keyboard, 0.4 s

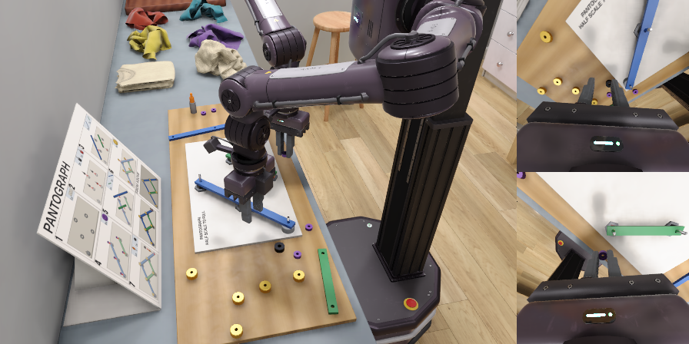R 48 665 896, 0 100 0, -86 0 50, 15. L -34 636 647, 0 100 0, 58 0 82, 30. Base. Camera 1541, -2 63 77, 100 3 0

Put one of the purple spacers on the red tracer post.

R> a34 f11 s14 e3 x15
